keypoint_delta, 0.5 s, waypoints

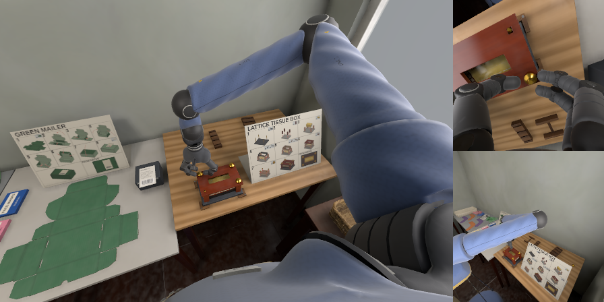R -120 650 445, 0 100 0, -99 0 12, 27, tips 0 -25 158, 15 24 160, -15 24 160. Base. Head -19 48. Camera 1589, 0 75 67, 100 0 0

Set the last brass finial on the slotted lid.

R520478541494500502503500499t500500499i500500500m500501500 B500500500
